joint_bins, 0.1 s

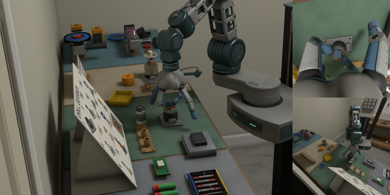R joints 72 -86 4 123 0 53 -5, 407 -83 54, 0 0 -100, 95 32 0, 4, tips 0 -11 127, 102 0 153, 0 12 127, -102 0 153. Torso joints 589. Base. Camera 1201 1320 838, -40 -82 -41, -88 46 -6

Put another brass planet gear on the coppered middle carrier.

128 128 128 128 128 128 128 3 128 127 129 128 128 128 128 130 129 128 128 128 128 128 128 128
